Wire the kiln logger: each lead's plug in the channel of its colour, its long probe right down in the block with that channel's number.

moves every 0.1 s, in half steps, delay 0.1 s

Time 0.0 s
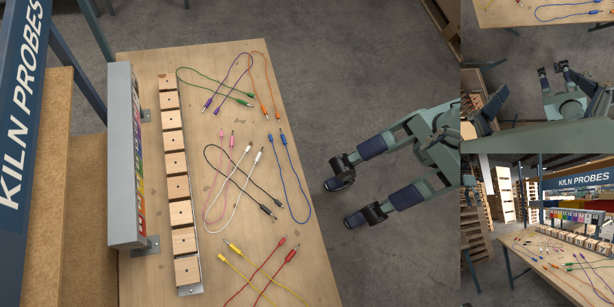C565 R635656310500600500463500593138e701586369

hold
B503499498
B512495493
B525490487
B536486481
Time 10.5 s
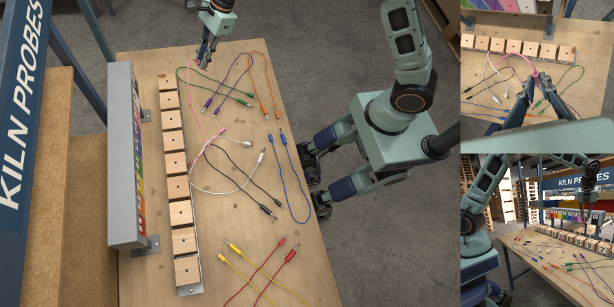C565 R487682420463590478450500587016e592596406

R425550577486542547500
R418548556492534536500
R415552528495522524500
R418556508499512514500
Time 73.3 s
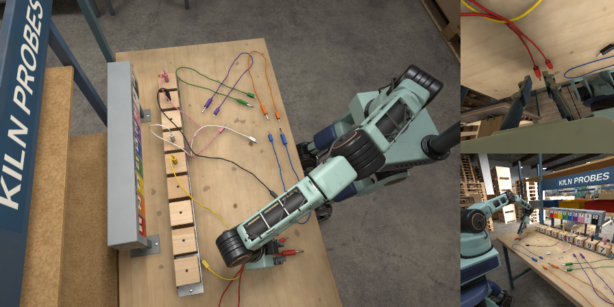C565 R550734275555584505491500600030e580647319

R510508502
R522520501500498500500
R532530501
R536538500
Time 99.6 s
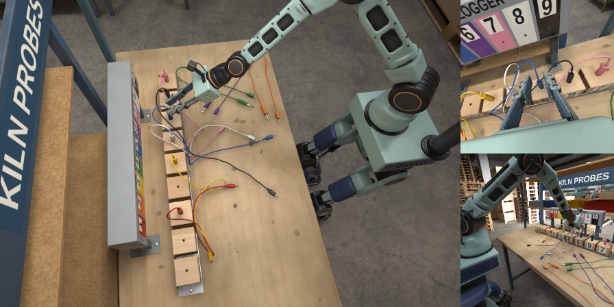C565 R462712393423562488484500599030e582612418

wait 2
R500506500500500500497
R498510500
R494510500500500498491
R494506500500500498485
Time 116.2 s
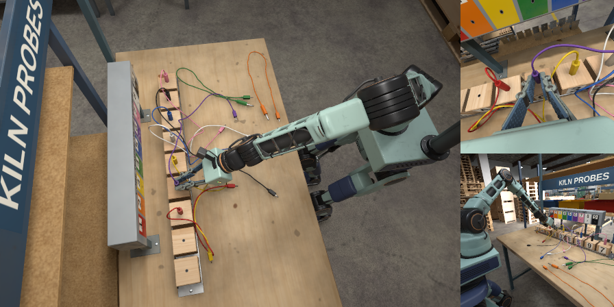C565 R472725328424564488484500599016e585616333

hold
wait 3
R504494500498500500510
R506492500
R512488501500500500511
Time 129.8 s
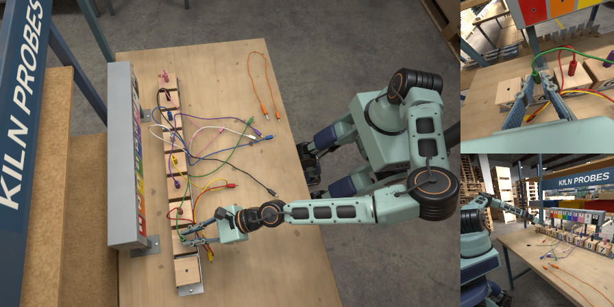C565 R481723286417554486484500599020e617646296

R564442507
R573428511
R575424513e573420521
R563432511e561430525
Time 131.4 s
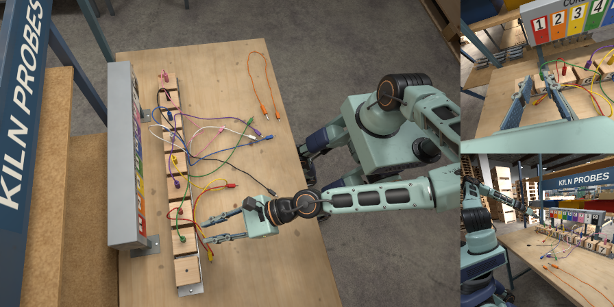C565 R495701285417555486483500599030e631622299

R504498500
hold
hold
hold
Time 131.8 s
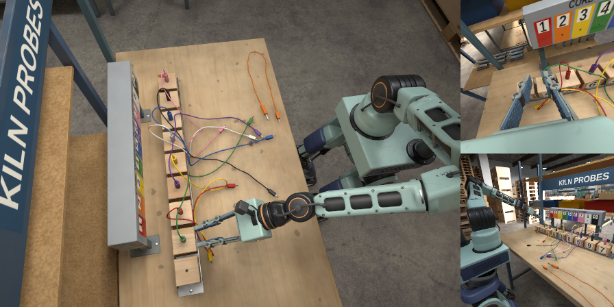C565 R493700283417554486483500598030e628622298

hold
hold
R504502512502500490500
R507504522503502480500
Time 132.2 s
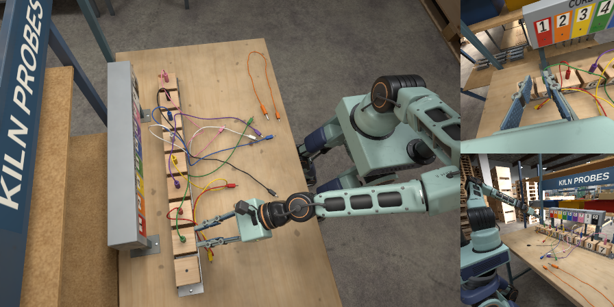C565 R493701283417554486483500598030e628622298

R507500528503500476500
R509500524503500476500
R509496522503500476500
R507490522503500478500
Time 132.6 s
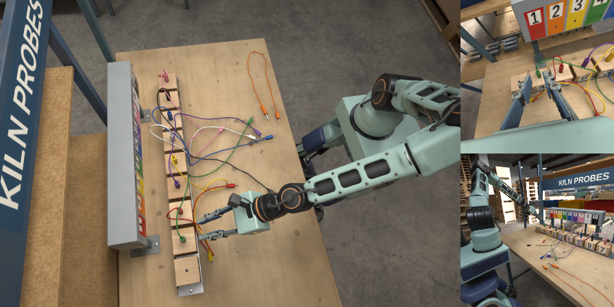C565 R494702289427567488484499599030e611601318

R509490524503500476500e433462602
R513498528505500470500e441478588
R513500536505500462500e444490578
R513502542505500458500e452498560
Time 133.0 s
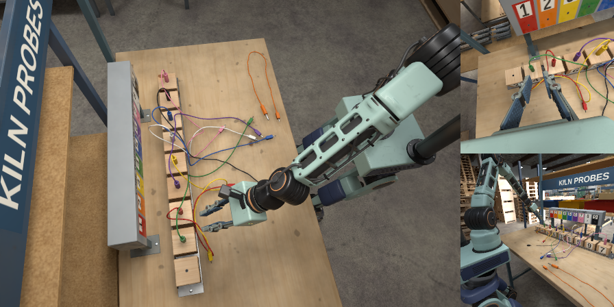C565 R496700294440580491484499599030e595591340

R515504544505498456500e455508541
R516506556508500444500
R516506574512502428500
R513506584512502420500
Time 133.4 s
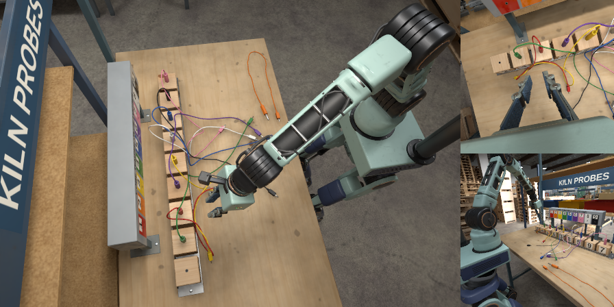C565 R499699305471595496484499599030e585593351

R511508586512500420500
R506516580512500426500
R504526572512502434500
R504544558510502448500
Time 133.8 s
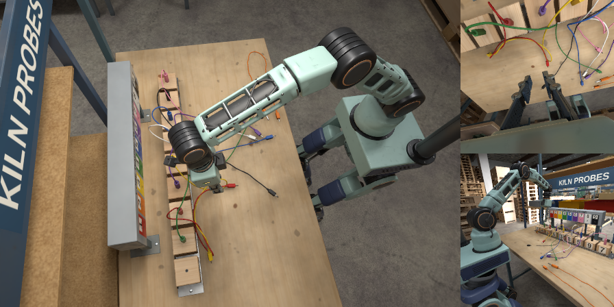C565 R501700322527596504484501599030e561613355

R505564544507500462500
R505586526505500476500
R502604512
R502602502504500498500
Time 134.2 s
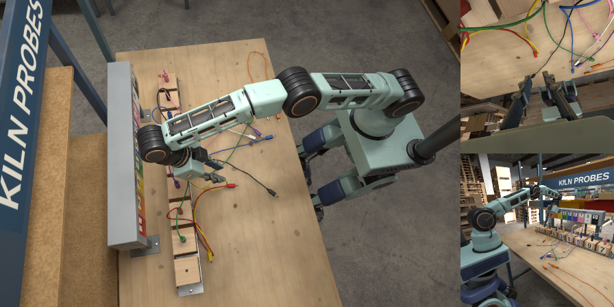C565 R502712332554584508484501599030e546640354

R500590500
R498570500
R500546500
R500522500
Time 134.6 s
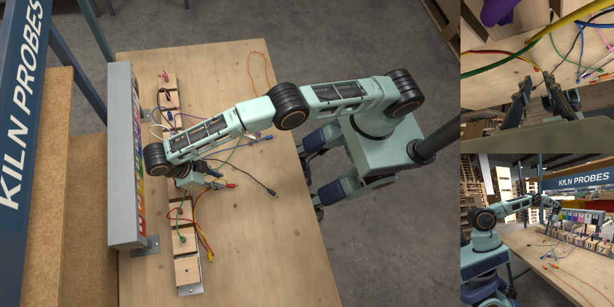C565 R502731332556583509484500599030e544651353

R500510500
hold
hold
hold
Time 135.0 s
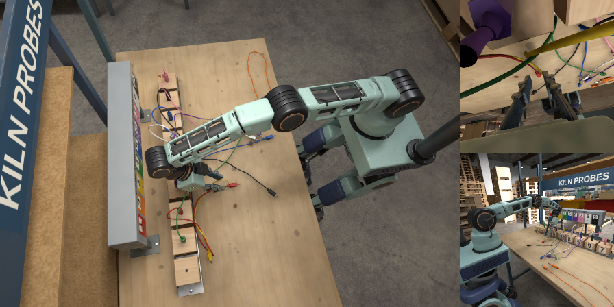C565 R502734332555583509484500599030e543652353

hold
R508504500500498500497
R518510499
R528516501500496500495
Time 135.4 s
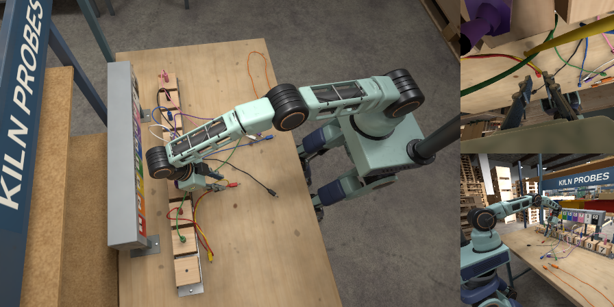C565 R503735332555583509483500599027e544651353

R534520503500496500493
R536524503500496500500
R532528503
R522530503
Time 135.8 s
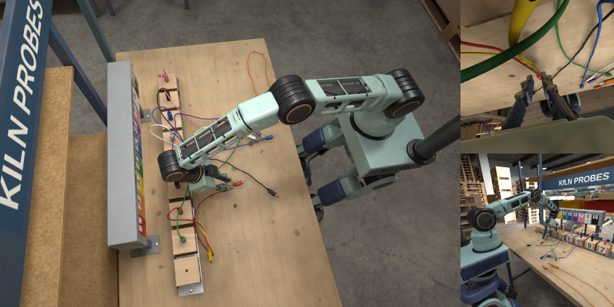C565 R510739333555583511481500598020e545644353

R512530502
R506524502
R502516500
R502512502500498500500
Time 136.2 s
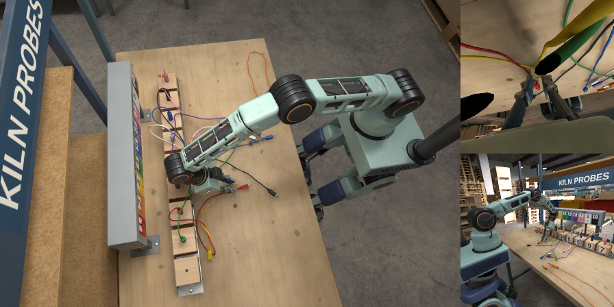C565 R513744333555583511481500598020e545643353

hold
hold
R502510502502500500490
R502510502502500500490
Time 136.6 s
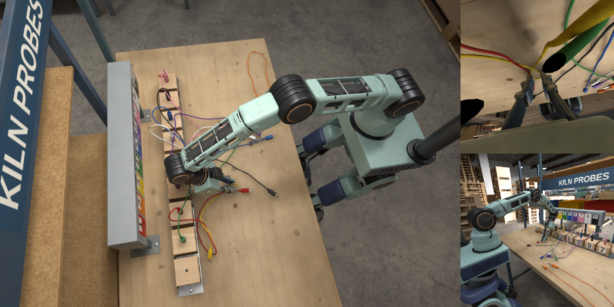C565 R513744333554583511480501598020e545643354

R502510504502500500491
R500510508502500500494
R500508508502500500495
hold
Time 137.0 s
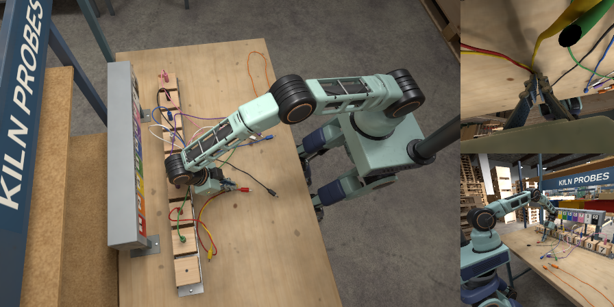C565 R513745332555583510480501598003e545643354

hold
hold
hold
hold
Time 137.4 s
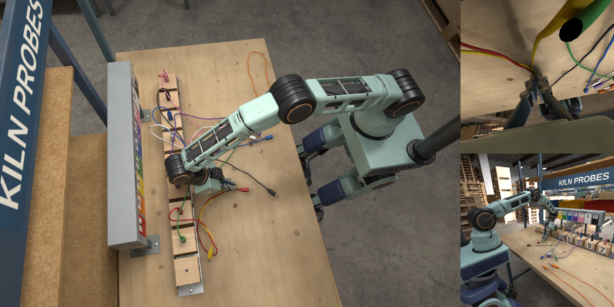C565 R513745332555583510480501598003e545643354

hold
hold
hold
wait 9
R498508506502502500495
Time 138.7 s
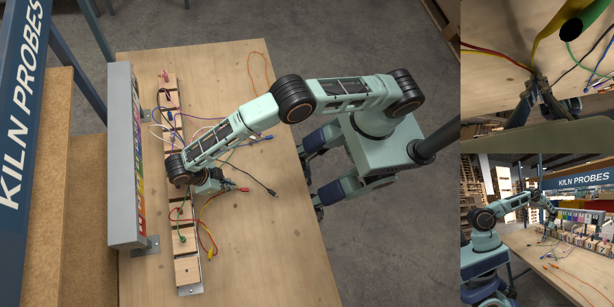C565 R513745332555583510480501598002e545643354

hold
R498508506502500500500
hold
hold
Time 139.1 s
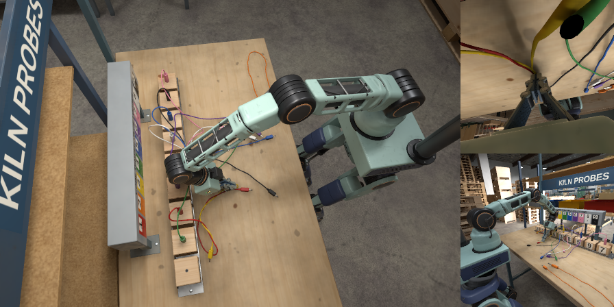C565 R513745332555583510480501598000e545644354

hold
R498506504502500500510
R498506506502500500508
R500506504
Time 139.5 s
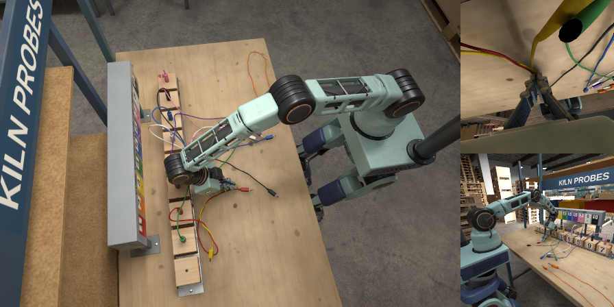C565 R513745333555583510480501598004e545644354

hold
hold
hold
hold
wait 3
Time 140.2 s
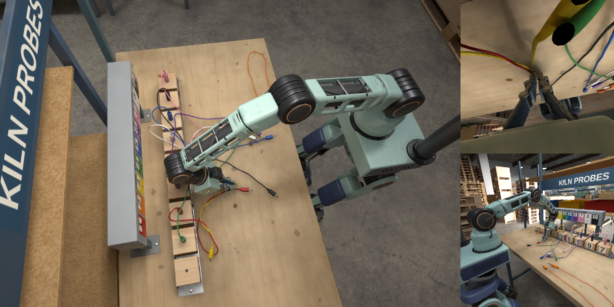C565 R513745333555583511480501598006e545644354

hold
hold
hold
hold
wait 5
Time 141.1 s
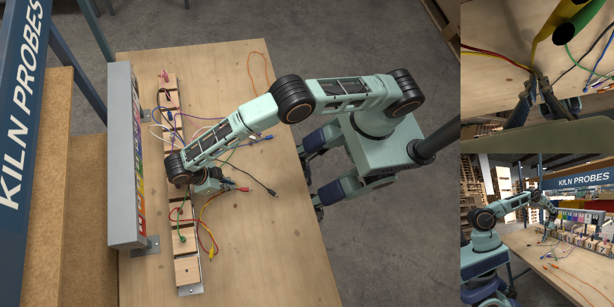C565 R513745333555583511480501598006e545644354

hold
hold
hold
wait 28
R500506500502500500515
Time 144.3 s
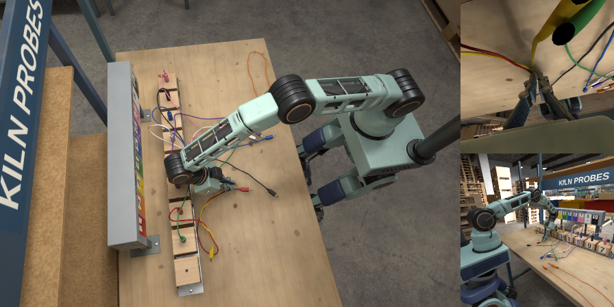C565 R513745333555583511480501598006e545644354

R500504500
R500498500500500500523
R498484498
R490468496
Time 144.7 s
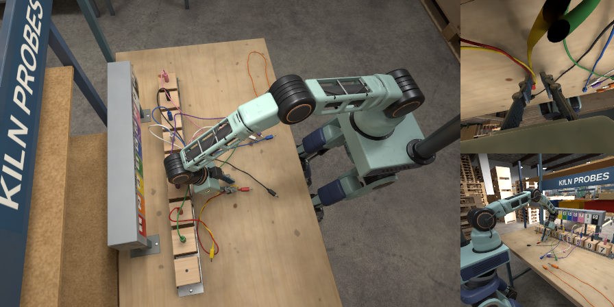C565 R513744333555583511480500598029e545643354

R474458495
R464458493
R464470493
R472482495
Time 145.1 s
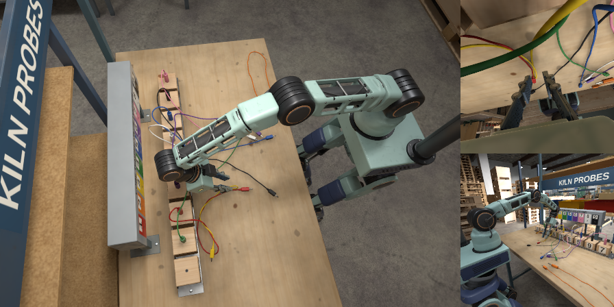C565 R508736332555583511480500598030e545644353

R484492498
hold
hold
hold
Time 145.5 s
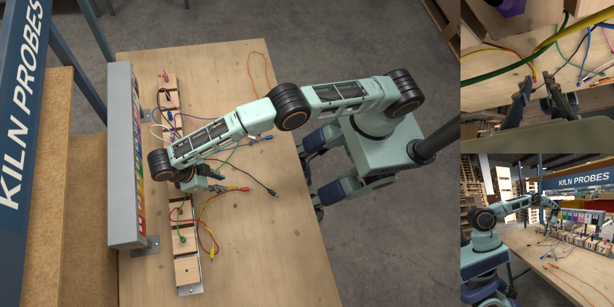C565 R504734331555583511480500598030e544650352

hold
hold
hold
hold
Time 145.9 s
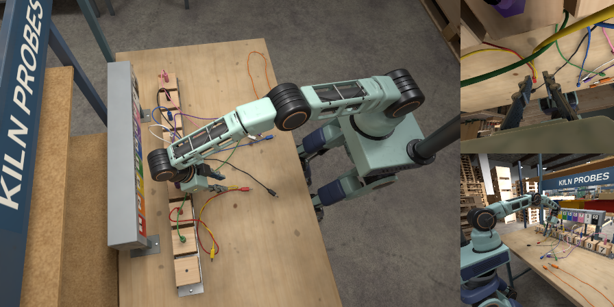C565 R504734331555583511480500598030e544649352

hold
hold
hold
hold
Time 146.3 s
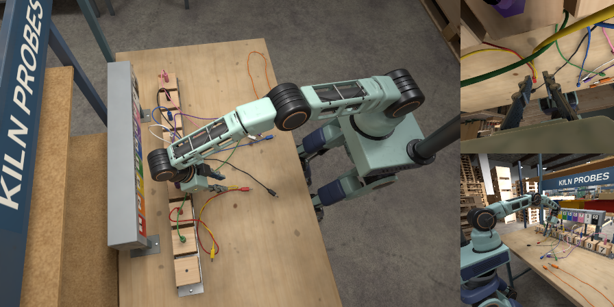C565 R504734331555583511480500598030e544649352

hold
R518500497500510500500
R538500495500518500500
R548498495500520500500
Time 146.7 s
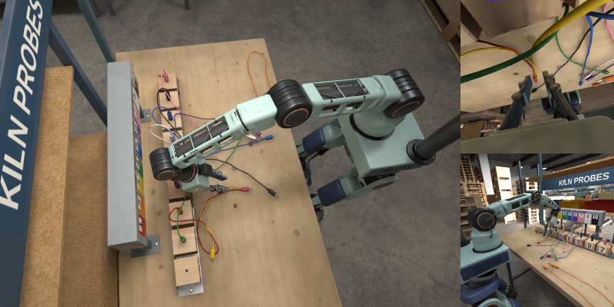C565 R507734331556583508485500599030e545647353

R544500495500520500500
R528500497500514500500
hold
hold
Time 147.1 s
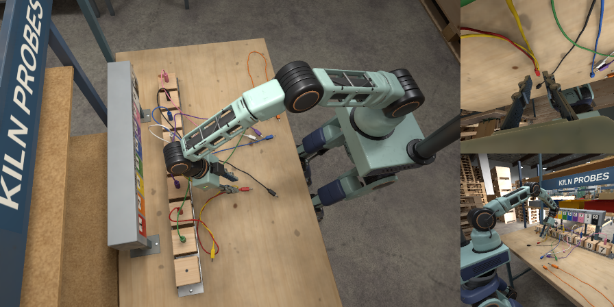C565 R514734330556583502497500600030e548635356

hold
hold
hold
hold
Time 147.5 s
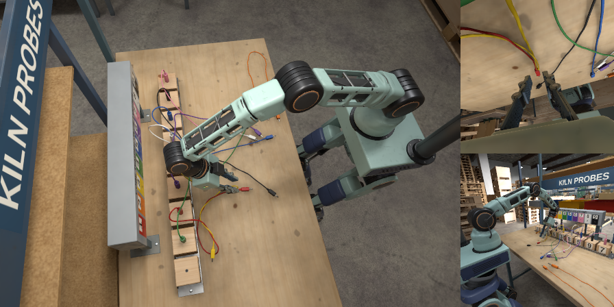C565 R514734330556583502497500600030e548635356

R512510500
R524520501500498500500
R536530505
R538536505
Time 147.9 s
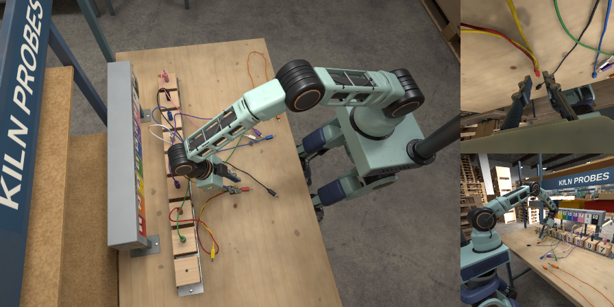C565 R518737331556583502496500600030e548634356

R528536503
R516532502
R508524500
R502514500
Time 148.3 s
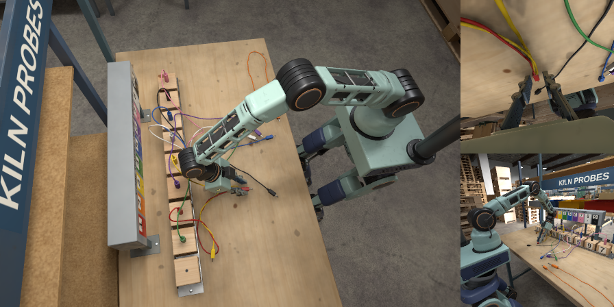C565 R523744331556583502496500600030e548633356

R500506500
hold
hold
R500506500500500500490
R500506500500500500490
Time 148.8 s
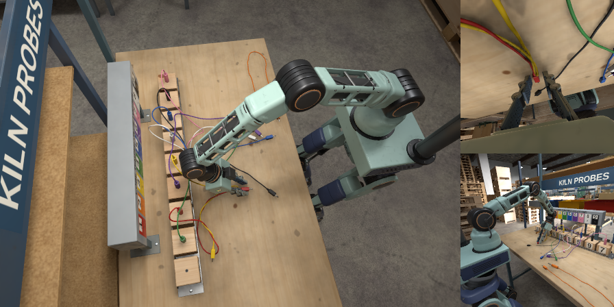C565 R523745331556583502496500600030e548634356

R500506500500500502490
R500504500500500502478
hold
hold
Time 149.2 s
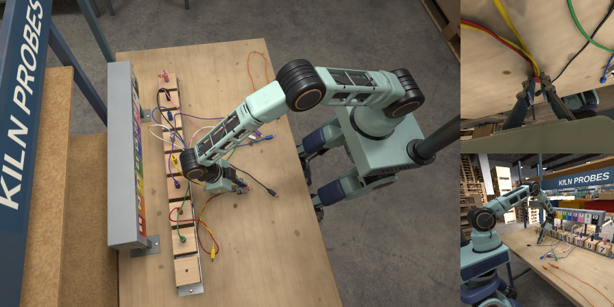C565 R523745331556583502496500600012e548633356

hold
hold
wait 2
R502492502500498500500
R506478502500494500500
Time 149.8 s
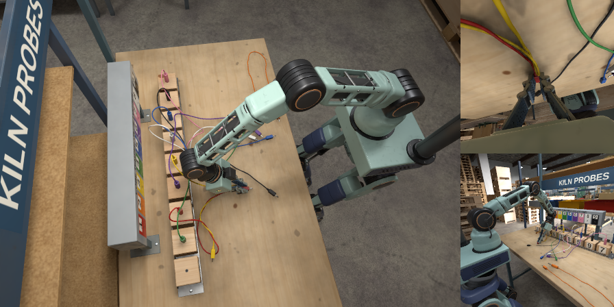C565 R523745331556583502496500600012e548633356

R522462503500482500500
R544456507500468500500
R570458510502450500500
R590464511502436498500
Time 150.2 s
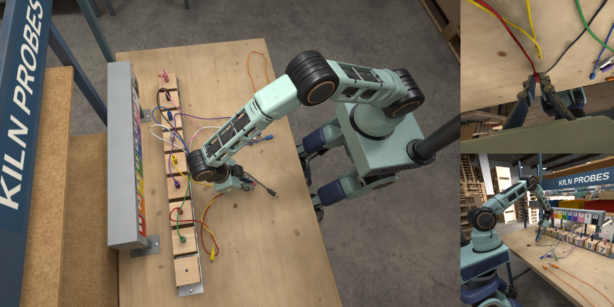C565 R530737332554584512478500598012e552625355

R600468511502426498500
R600472509500422498500
R584466495500420498500e565440472
R557458476502422500500e559454470
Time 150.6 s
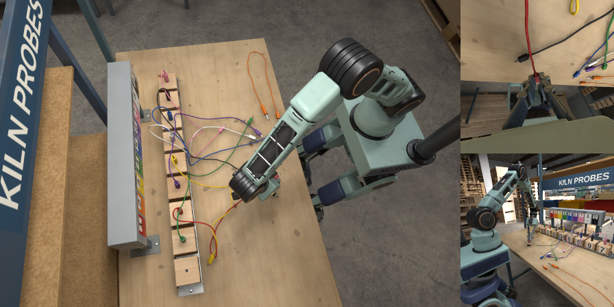C565 R552731335539583539429500571012e566610348

R523448453502420500500
R496440434502420498500
R476436423500422498500
R466434419500422500500
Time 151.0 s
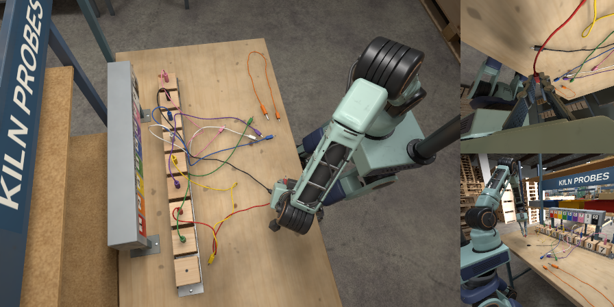C565 R555719323510583555402500518012e578601342

R456438427500422500500
R444446436500422500500
R424454448500422500500
R409462459500420502500
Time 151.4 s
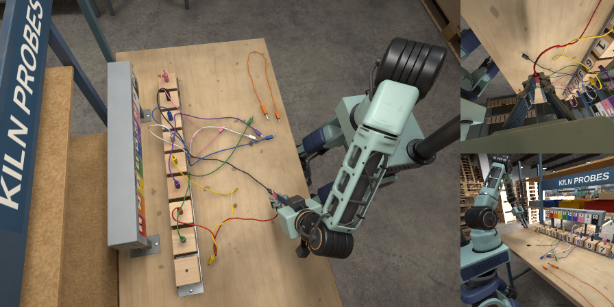C565 R544706308478583551408500460012e585598339

R397468469498420502500
R393472475498420500500
R391474477500422500500
R389472475500420500500
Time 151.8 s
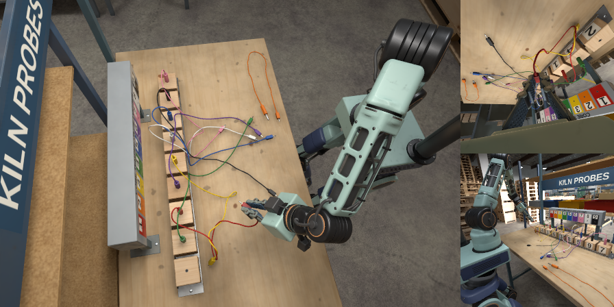C565 R522699301453583530447501415012e587594345

R387474477498422500500
R385480480496428500500
R383490480496442502500
R379502482498458502500
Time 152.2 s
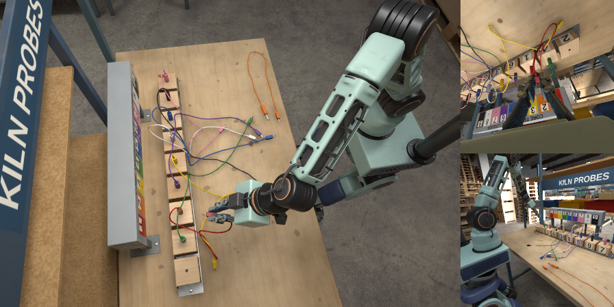C565 R498694296445583501500501400012e583592356

R385514484498476500500
R394520487498490500500
R416516489
R436510494498500502500
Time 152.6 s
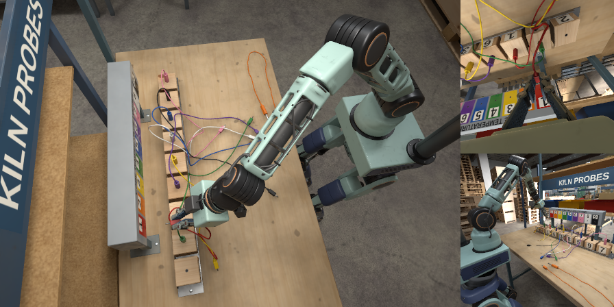C565 R474696292446584492516501401012e568603359

R458506497
R474504499
R488502498
hold
